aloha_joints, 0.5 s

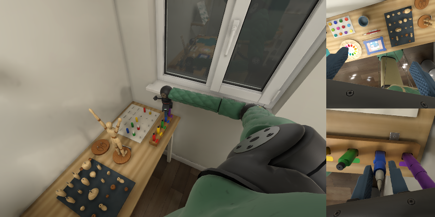R joints 24 57 -37 96 59 -85 -21, 697 -505 895, 0 0 -100, 71 -70 0, 28. L joints 144 61 -115 120 123 -99 56, 563 308 1551, 0 0 -100, 0 -100 0, 110. Torso joints 889. Base. Head -37 43. Camera 128 -50 1652, 58 -43 -69, -60 -80 0
[2.520, 1.065, -1.999, 2.098, 2.150, -1.721, 0.981, 1.00, 0.423, 0.996, -0.646, 1.682, 1.035, -1.489, -0.361, 0.26, 0.889, 0.000, 0.000, 0.000, -0.640, 0.759]

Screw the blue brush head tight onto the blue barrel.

[2.520, 1.065, -1.999, 2.098, 2.150, -1.721, 0.981, 1.00, 0.371, 0.951, -0.551, 1.679, 0.993, -1.538, 0.206, 0.16, 0.889, 0.000, 0.000, 0.000, -0.639, 0.759]
